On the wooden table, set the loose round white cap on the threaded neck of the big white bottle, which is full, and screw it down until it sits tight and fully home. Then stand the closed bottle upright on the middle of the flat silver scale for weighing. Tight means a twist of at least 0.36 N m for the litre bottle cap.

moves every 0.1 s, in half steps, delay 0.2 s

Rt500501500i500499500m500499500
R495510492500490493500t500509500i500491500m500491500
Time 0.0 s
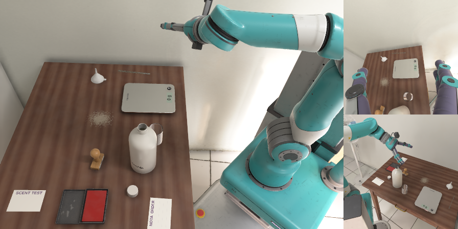C549 R519605412476556579596527510106t500437622i510562623m490562623e598577359

R489524479498476480500t500512500i500488500m500488500
R486536470498462468500t500511500i500489500m500489500
R480546464497450463500t500508499i500490499m500490499
R478550460498446461500t500507499i500490499m500490499
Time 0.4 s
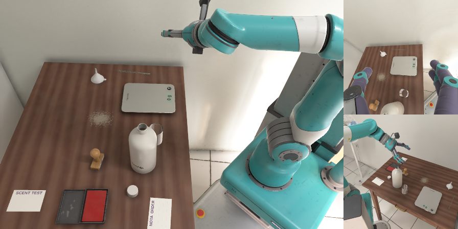C549 R518609409472559576596517522092t500446623i510552624m490552624e599577359

R477552457498444461500t500506500i500489500m500489500
R477552457499440464500t500506500i500488500m500488500
R479550459499438467500t500507500i500489500m500489500
R480550460500438469500t500508500i500495500m500495500
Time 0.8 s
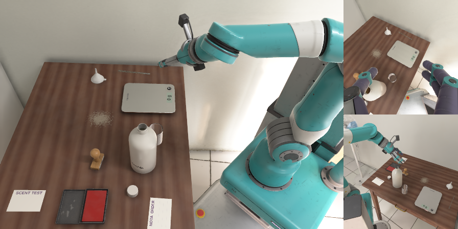C549 R512621400463569562580490559072t500454622i510541623m490541623e599577359

R478552460502436473500t500508500i500496500m500496500
R478552460503434476500t500508500
R478552460504434479500t500501500i500495500m500495500
R478552460504434482500t500511498i500488498m500488498
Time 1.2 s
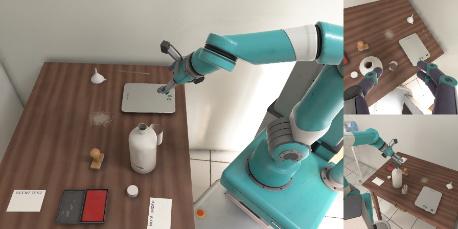C549 R508632391454578543539474588055t500463622i510533623m490533623e598577359

R478552460507432485500t500504500i500497500m500497500
R476552459507432488500t500502500i500503500m500503500
R477552457508432491500
R476552459510432495500
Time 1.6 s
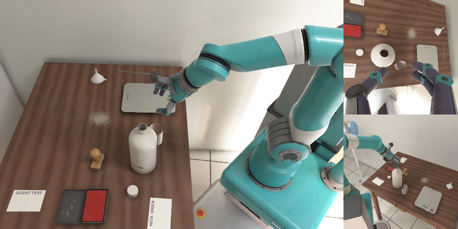C549 R503644381448583523488467594041t500470622i510526623m490526623e595577359

R478552460510432495500t500499500
R476554459514432490500
R474552458518434483500
R474550458519438477500
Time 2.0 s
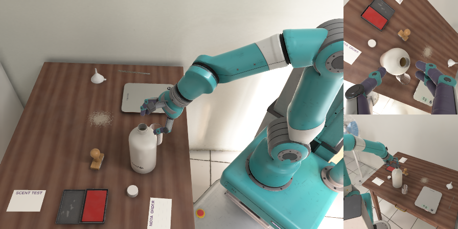C549 R498655372447585503442462572048t500468622i510531623m490531623e587577361

R474550458521442473500
R475552456523442474500
R475552456524440477500
R477552457522438480500
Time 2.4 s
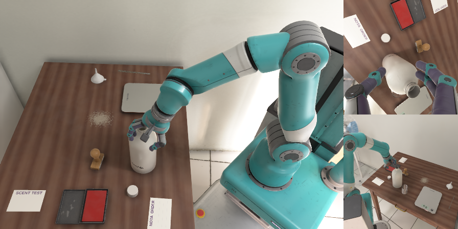C549 R492667362464593496411467531048t500468622i510531623m490531623e571579361

R476556459517436484500
R479562466514436485500
R485568474512436484500
R491572485509446485500
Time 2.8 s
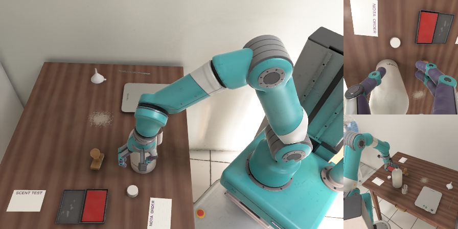C549 R487679353480598498404480481048t500468622i510531623m490531623e555586358

R494574494506460483500
R497566498503474483500
R498556499502484485500
R500536500501492491500
